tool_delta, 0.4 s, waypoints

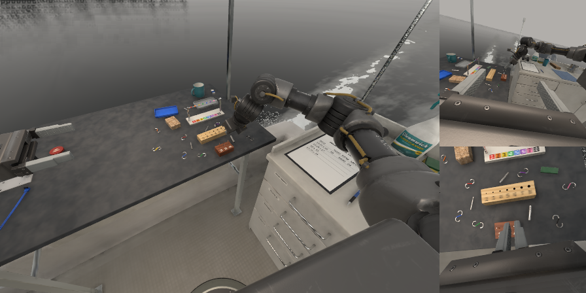R 43 485 583, -28 86 44, 81 -3 58, 9. L -379 284 303, 86 7 50, 50 1 -86, 110. Base. Camera 549, 0 71 71, 100 0 0

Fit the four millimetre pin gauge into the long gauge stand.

R471498559497497512501 L500500500
